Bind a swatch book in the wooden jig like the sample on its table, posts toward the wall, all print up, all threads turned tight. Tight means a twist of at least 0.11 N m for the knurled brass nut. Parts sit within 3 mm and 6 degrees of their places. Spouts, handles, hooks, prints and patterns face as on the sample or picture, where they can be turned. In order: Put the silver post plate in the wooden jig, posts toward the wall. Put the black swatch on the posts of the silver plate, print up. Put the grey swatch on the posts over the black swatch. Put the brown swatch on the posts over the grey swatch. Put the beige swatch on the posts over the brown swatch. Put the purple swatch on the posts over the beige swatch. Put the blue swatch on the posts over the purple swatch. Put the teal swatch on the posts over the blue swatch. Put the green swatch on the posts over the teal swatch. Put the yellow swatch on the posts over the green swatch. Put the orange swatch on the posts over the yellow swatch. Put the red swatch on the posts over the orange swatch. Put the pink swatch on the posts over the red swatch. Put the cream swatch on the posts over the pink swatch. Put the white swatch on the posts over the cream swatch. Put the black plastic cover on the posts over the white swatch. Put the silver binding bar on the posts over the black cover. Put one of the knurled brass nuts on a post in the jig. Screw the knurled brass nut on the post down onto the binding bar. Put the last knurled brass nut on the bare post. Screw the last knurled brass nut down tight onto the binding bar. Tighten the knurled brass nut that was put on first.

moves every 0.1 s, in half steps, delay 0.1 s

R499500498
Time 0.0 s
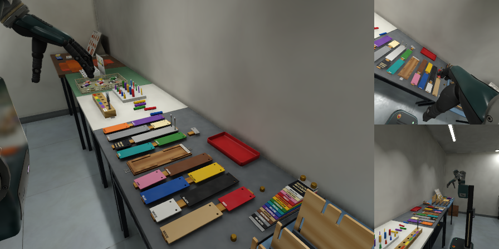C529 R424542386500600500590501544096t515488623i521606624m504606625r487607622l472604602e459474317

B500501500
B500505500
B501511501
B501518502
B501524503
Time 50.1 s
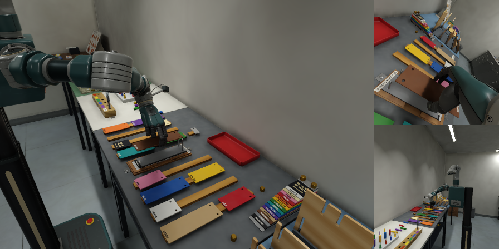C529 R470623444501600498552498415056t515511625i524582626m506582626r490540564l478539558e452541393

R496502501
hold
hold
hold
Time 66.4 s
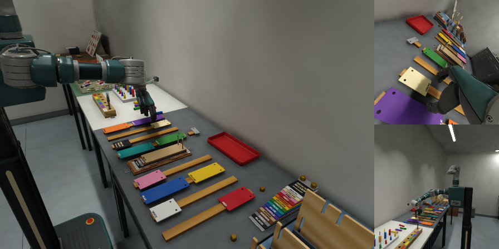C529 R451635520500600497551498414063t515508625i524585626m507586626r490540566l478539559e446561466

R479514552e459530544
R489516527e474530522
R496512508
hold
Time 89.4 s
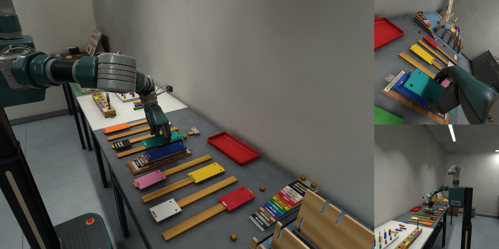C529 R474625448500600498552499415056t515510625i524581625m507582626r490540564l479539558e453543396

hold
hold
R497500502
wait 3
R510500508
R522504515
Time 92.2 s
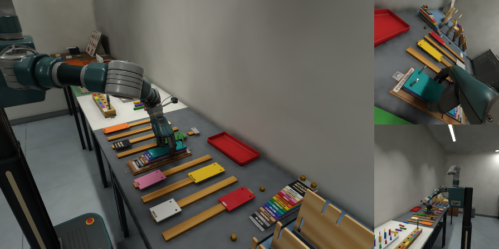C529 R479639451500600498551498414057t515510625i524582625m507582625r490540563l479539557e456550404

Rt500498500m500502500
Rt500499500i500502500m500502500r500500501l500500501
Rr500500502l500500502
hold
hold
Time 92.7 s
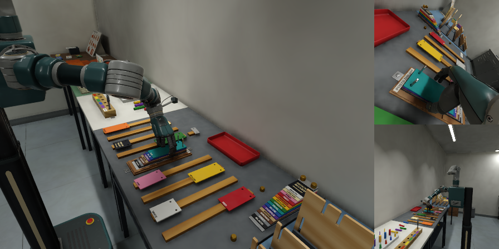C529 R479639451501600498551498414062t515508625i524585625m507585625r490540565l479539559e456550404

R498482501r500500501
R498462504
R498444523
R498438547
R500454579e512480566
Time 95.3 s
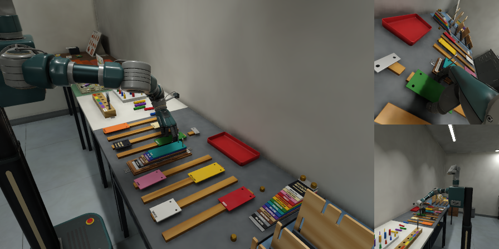C529 R480645483500600498552498415062t515508625i524585625m507585625r490540566l479539559e457557435

Rt500504500i500495500m500495500
Rt500504500m500496500
Rt500502500i500499500m499500500
Rt500501500r500500499l500500499
Rr500500498
Rt500502500m500499500
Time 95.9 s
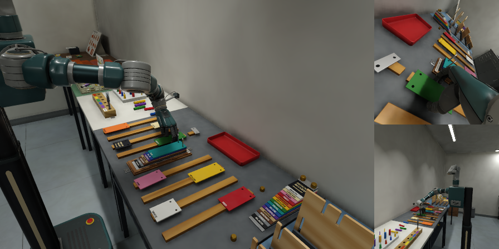C529 R480645483500600498552498415057t515510625i524581625m506582625r490540565l479539558e457557435

Rl500500499
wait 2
R498484501r500501499
R498464501
R497438499
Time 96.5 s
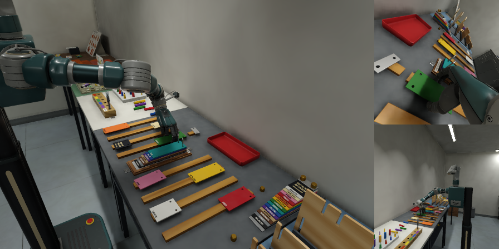C529 R480645483500600498552498415056t515510625i524581625m506581626r490540564l478539558e457557434

R494420494
R482414483
R469418468
R452444445
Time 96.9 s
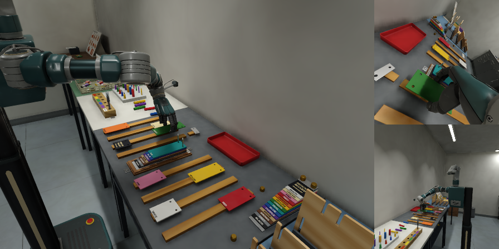C529 R478628481500600498552498415056t515510625i524581625m506581626r490541563l478539558e458548430

R444470427500500500500
R455492410
R478496405e489488407
R509500408e484490415
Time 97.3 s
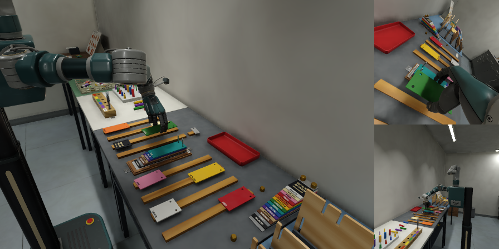C529 R469622465501600498552498415056t515510625i524581625m506581626r490541563l478539558e458544414

R528504419
R531508441
R521512462
R508510483
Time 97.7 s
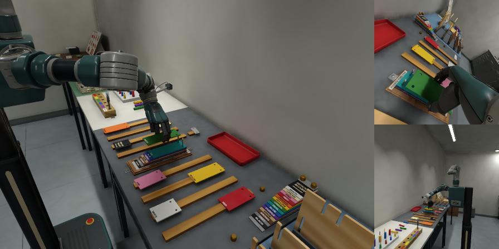C529 R474623450500600499552499415056t515510625i524581625m506581626r490541563l478539558e454542399

hold
hold
hold
hold
hold
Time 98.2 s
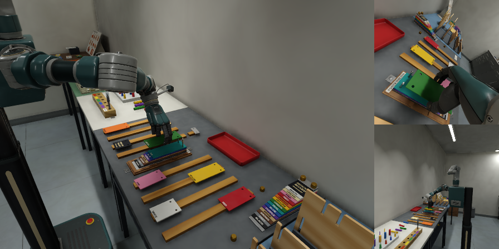C529 R475624449500600498552498415056t515510625i524581625m506581626r490541563l478539558e454543397

hold
R510500508
R522502515
R524504518
R517506515
R507506507
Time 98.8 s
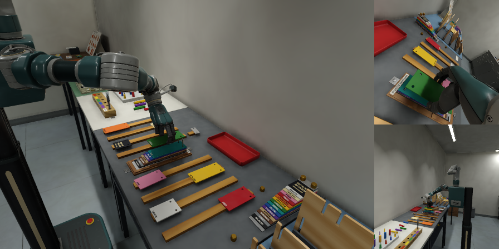C529 R479625451500600498552498415056t515510625i524581625m506581626r490541563l478539558e455543400

R501506502
R497506499
R498508501
R498508501
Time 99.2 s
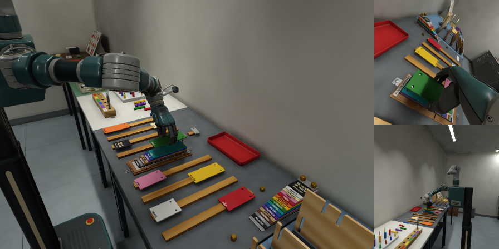C529 R480627452500600498552498415056t515510625i524581625m506581626r490541563l478539558e455544401

R498508501
R496506501
R496506501
R496512501
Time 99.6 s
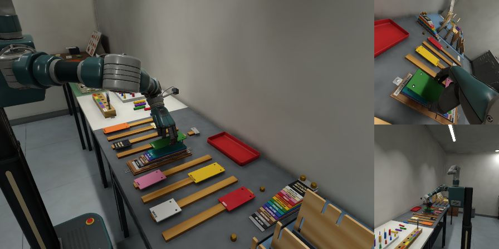C529 R480628452500600498552498415056t515510625i524581625m506581626r490541563l478539558e455545401

R497520499
R498528501t501503500
R498530501
R498528501
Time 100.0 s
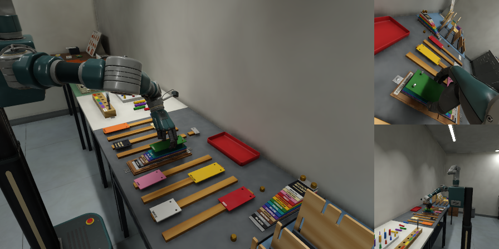C529 R480633452500600498552498415056t515510625i524581625m506581626r490541563l478539558e455547402

R497522499t501502500
R497512499t500501500
Rt500499500i500501500m500501500
Rt500498500i500502500m500502500
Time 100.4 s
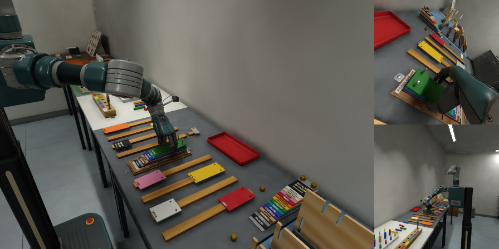C529 R480637452500600498552498415056t516510625i524581625m506581626r490541563l478539558e456549404

Rt500498500i500503500m500503500
Rt500498500
Rt500499500i500502500m500502500r500500501l500500501
Rr500500502
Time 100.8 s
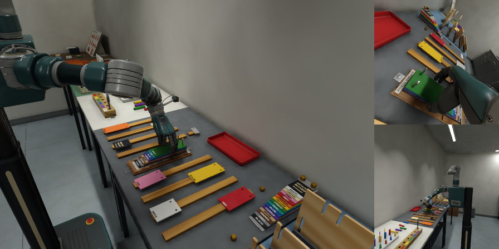C529 R480637452500600498552498415061t515508625i524584625m506584626r490541563l478539558e456549404

Ri500501500
Rl501500501
Rr500499501
hold
R500486500
R507472493
R529472476
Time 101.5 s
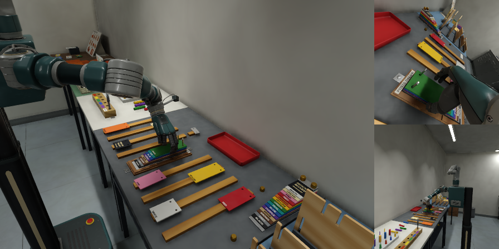C529 R481636452500600498552498415062t515508625i524585625m506585626r491540566l479539559e456549403

R554482455
R573492440e488486464
R577496435e488492464
R577498435e490500471
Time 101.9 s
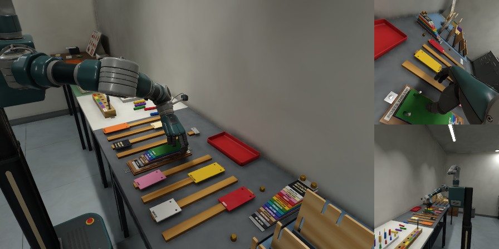C529 R492633442500600498552499415062t515508625i524585625m506585626r491540566l479539559e454546397

R575500436e492506477
R576504438e495506484
R573508440e498510494
R565512445e501510502
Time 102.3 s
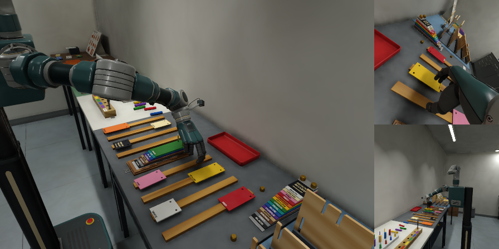C529 R508634429500600498552499415062t515508625i524585625m506585626r491540566l479539559e452546392

R554518455
R533520474
R514518488
R501510497499500498500
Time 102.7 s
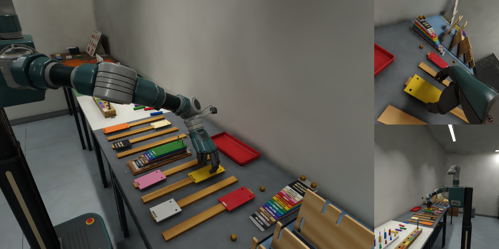C529 R518638422500600499552499414062t515508625i524585625m506585626r491540566l479539559e452548393

R497504499
hold
R497498502
hold
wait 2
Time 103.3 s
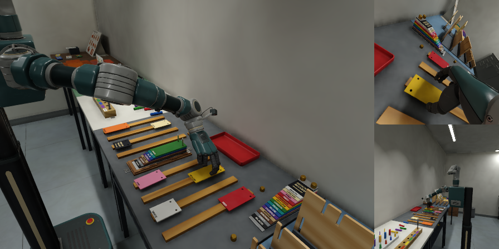C529 R519639421500600498552498414062t515508625i524585625m506585626r491540566l479539559e452549393

R495512503
R496528505
R496534505
R497526502
R497514502
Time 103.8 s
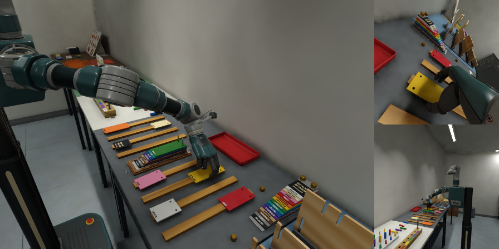C529 R519643422500600498552498414062t515508625i524585625m506585626r491540566l479539559e453552395

R497504499
hold
Rt500502500i500497500m500497500
Rt500504500i500495500m500495500
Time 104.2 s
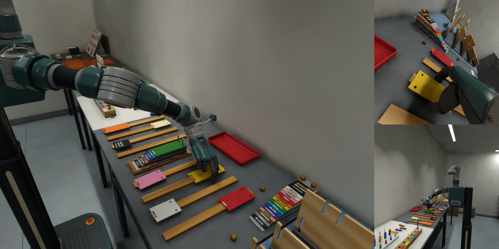C529 R519645422500600498552498414062t515508625i524585625m506585626r491540566l479539559e453553396

Ri500495500m500495500
Rt500504500i500496500
Rt500502500i500499500m500499500
Rr499500499l500500499
Rt500501500r499501498
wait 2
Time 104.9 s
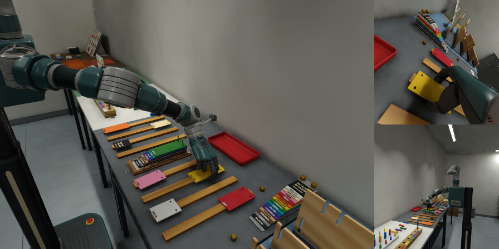C529 R519645422500600498552498414056t515510625i524581625m506581626r490540564l479539558e453553396

R496482501
R496462501t500503500l500500499
R494434502
R489418502r500500499
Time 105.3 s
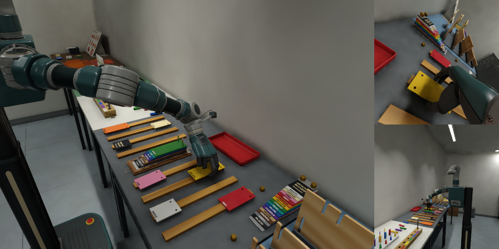C529 R519642422500600498552498414056t515510625i524581625m506581626r490541564l479539558e453551395

R470412505t500502500
R445422508
R418446514
R402472519
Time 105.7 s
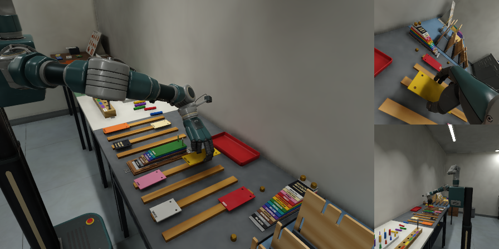C529 R511624423501600498552498415056t515510625i524581625m506581626r490541563l478539557e450544387

R397492532e488494479
R399498547e500496500
R408500563e512494521
R416502577e523498545
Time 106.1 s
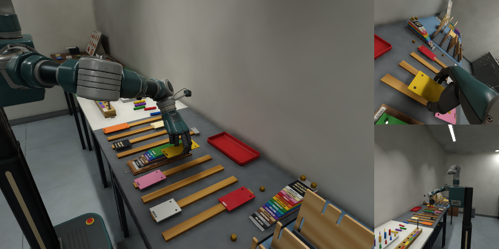C529 R491622430501600498552498415056t515510625i524581625m506581626r490541563l478539557e447542382

R431502584e528496561
R441504582501500502500
R458508564
R472512540
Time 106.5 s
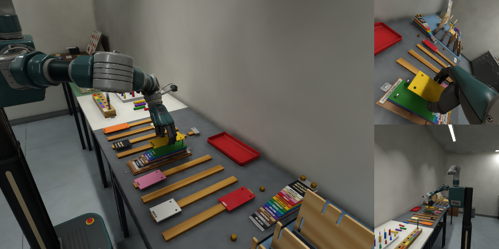C529 R480622444501600498552498415056t515510625i524581625m506581626r490541563l478539557e452542393

R486510519
R494504506
hold
R497500499
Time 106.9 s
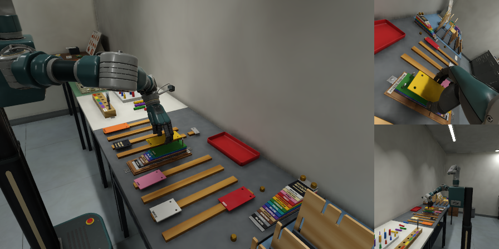C529 R476624449500600498552498415056t515510625i524581625m506581626r490541563l478539557e454543398

hold
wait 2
R510502508
R520504516
R524504518
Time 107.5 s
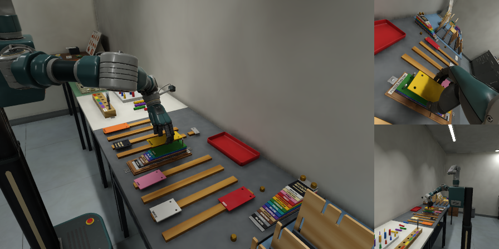C529 R478625450500600498552498415056t515510625i524581625m506581626r490541563l478539557e454543398

R519504514
R510504508
R501506502
R497508499
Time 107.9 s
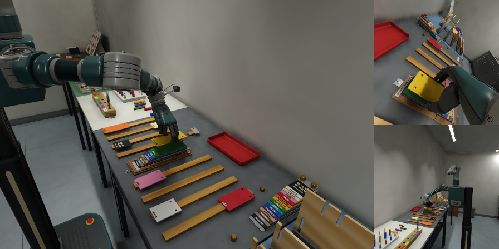C529 R481626453500600498552498415056t515510625i524581625m506581626r490541563l478539557e455544402

R497508499
R498508501
R498506501
R496506501
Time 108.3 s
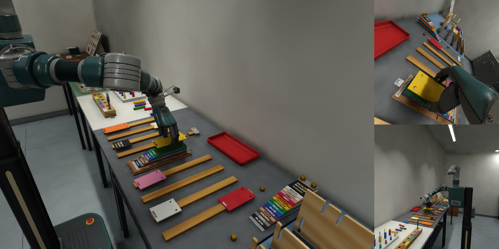C529 R482628453500600498552498415056t515510625i524581625m506581626r490541563l478539557e455544402

R496508501
R496518501
R498528501
R498534501
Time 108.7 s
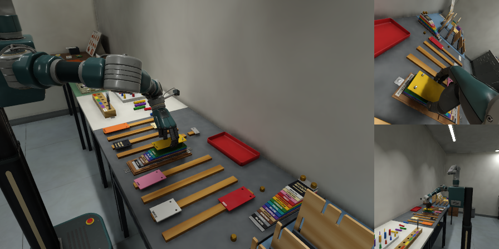C529 R481631452500600498552498415056t515510625i524581625m506581626r490541563l478539557e455545403

R498532501
R496520501t500501500
Rt500499500i500501500m500501500
Rt500498500i500502500m500502500
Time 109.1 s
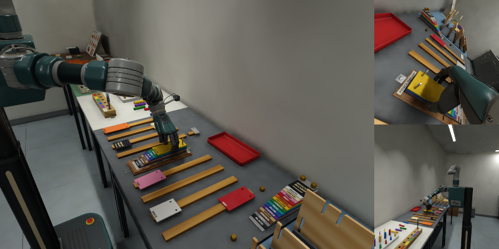C529 R481637453500600498552498415056t515510625i524581625m506581626r490541563l478539557e456549404

Rt500498500i500503500m500503500
Rt500498500
Rt500499500i500503500m500503500r500500501l500500501
Rt500501500r500500502
Rt500501500i500501500l500500502
Rr500500502
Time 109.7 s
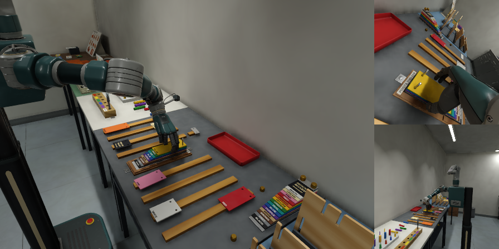C529 R481637453500600498552498415062t515508625i524585625m506586626r490541565l478539558e456549404

Rl501500501
R498496501
R495478503
R487462509
R459460529
R432468552
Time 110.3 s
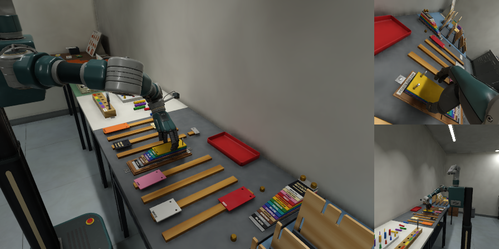C529 R481634453500600498552498415062t515508625i524585625m506586626r490541566l479539559e456547404

R411482568
R405494575e512506573
R403500574e509508583
R403500574e505500595
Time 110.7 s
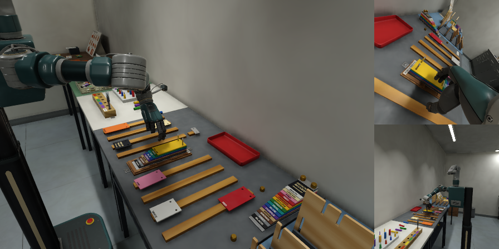C529 R465629465501600498552498415062t515508625i524585625m506586626r490541566l479539559e458547414

R400500573
R403500574
R403500574
R403500574501500502500
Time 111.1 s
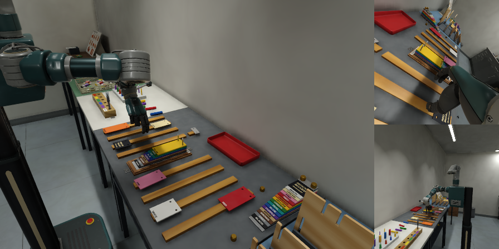C529 R446629480501600498552498415062t515508625i524585625m506586626r490541566l479539559e457549434

R404502573
R406506572
R408510571
R410516567e444454618
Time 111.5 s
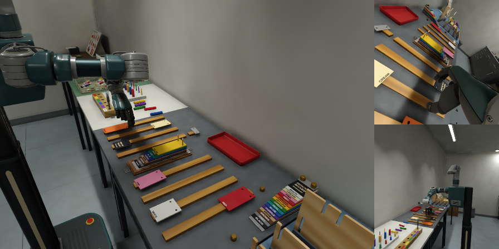C529 R427629495501600498552498415062t515508625i524585625m506586626r490541566l479539559e452554454

R420526560e442460608
R436534552500502500500e454520569
R457540529e477576523
R483532511e489556505
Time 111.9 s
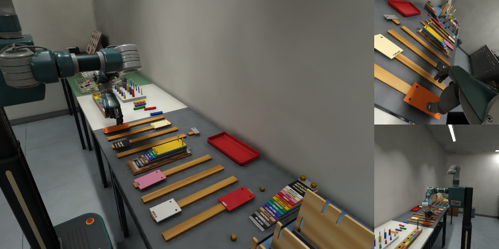C529 R412633506501600498552498415062t515508625i524585625m506586626r490541566l479539559e442553474

R497518502
hold
hold
hold
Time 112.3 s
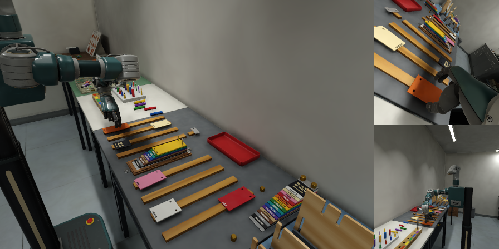C529 R409639509500600498551498414062t515508625i524585625m506586626r490541566l479539559e440560474

hold
hold
hold
R499500498
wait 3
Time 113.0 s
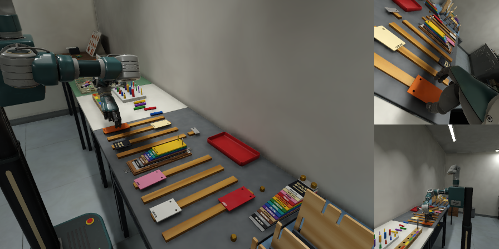C529 R409639509500600498552498414062t515508625i524585625m506586626r490541566l479539559e440560474

R497514499e498522497
R496528498e497534495
R498534497e497536492
R499528498e495530496
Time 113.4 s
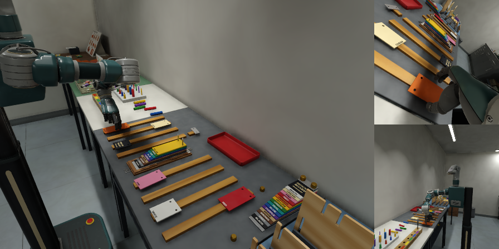C529 R408642509500600498552498414062t515508625i524585625m506586626r490541566l479539559e440564474

Re498520494
hold
R497500499
Rt500502500i500497500m500497500
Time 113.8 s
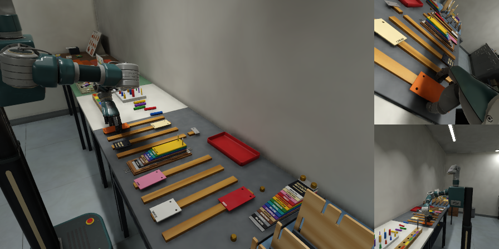C529 R408645509500600498552498414062t515508625i524585625m506586626r490541566l479539559e440568473

Rt500504500i500495500m500495500
Ri500495500m500495500
Rt500504500i500496500m500496500
Rt500501500i500499500m500499500
